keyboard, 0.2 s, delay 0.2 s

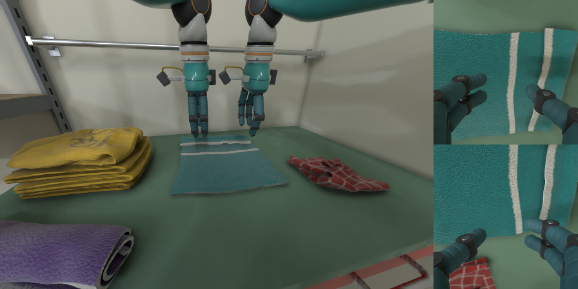R 87 111 382, -1 99 14, -11 -14 98, 44, tips 0 -31 146, 12 30 147, -12 30 147. L -44 112 373, 1 99 14, -9 -14 99, 44, tips 0 31 145, 12 -30 147, -12 -30 147. Base. Head 0 24. Camera 1072, 0 41 91, 100 0 0

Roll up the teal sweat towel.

R> d2 f7 s23 k2 x1 L> d2 f6 s22 k2
